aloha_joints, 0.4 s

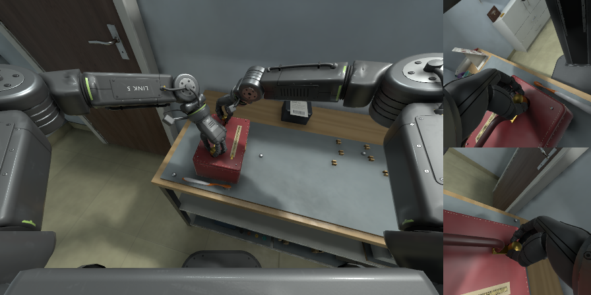R joints 103 25 -113 89 85 -38 27, 588 -12 900, 1 0 -100, 73 68 0, 14, tips 14 27 103, 20 52 104, 4 56 104, -8 34 50, -18 33 45. L joints 100 30 -109 96 -46 61 105, 435 27 898, 0 0 -100, 57 82 1, 14, tips 15 -26 103, 21 -51 105, 4 -54 105, -8 -34 53, -17 -33 48. Torso joints 644. Base. Head 0 52. Camera 129 0 1307, 61 0 -79, 0 -100 0
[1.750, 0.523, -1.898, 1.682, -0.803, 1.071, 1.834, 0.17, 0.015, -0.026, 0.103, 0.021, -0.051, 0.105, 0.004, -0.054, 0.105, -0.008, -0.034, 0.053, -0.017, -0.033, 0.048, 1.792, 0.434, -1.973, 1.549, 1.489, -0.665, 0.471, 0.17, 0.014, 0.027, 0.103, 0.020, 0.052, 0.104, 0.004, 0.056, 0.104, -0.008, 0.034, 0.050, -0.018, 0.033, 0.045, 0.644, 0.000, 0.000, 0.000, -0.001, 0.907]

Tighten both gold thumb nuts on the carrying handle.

[1.736, 0.500, -1.881, 1.646, -0.791, 1.133, 1.764, 0.00, 0.012, -0.038, 0.100, 0.019, -0.044, 0.103, 0.005, -0.046, 0.102, -0.008, -0.034, 0.050, -0.017, -0.033, 0.045, 1.791, 0.433, -1.973, 1.544, 1.494, -0.666, 0.468, 0.00, 0.014, 0.043, 0.097, 0.018, 0.045, 0.102, 0.005, 0.048, 0.101, -0.008, 0.035, 0.048, -0.018, 0.034, 0.044, 0.644, 0.000, 0.000, 0.000, 0.000, 0.907]
